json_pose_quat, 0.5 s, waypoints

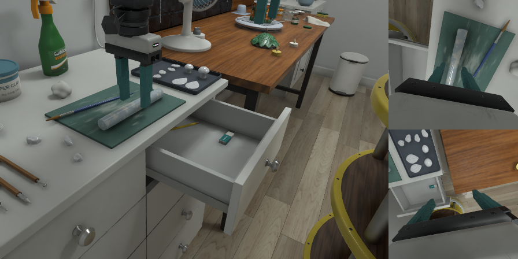R 588 -231 331, 0 0 -100, 0 -100 0, 110. L 739 153 177, -1 0 -100, 100 0 -1, 48. Camera 355 607 467, 38 -76 -53, -87 -49 8
{"right": {"position": [0.588, -0.231, 0.331], "rotation": [0.000, -1.000, 0.000, 0.001], "gripper": 0.110}, "left": {"position": [0.739, 0.153, 0.177], "rotation": [0.001, -0.707, -0.707, 0.003], "gripper": 0.048}}

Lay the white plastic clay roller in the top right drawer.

{"left": {"position": [0.739, 0.153, 0.159], "rotation": [0.000, -0.707, -0.707, 0.002]}}
